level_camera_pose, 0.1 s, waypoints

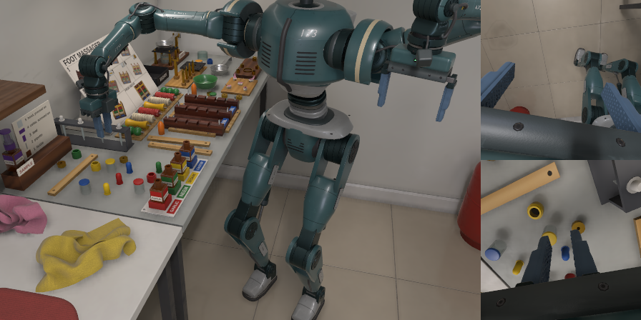R -415 632 1161, 0 100 0, 44 0 90, 26. L 357 380 811, 0 100 0, -82 0 57, 110. Base. Camera 753, 0 53 85, 100 -1 0
R396658540500600500544500590026 L589595453500600500418500557110 B500500500

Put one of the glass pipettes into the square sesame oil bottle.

R387658551500600500548500588026
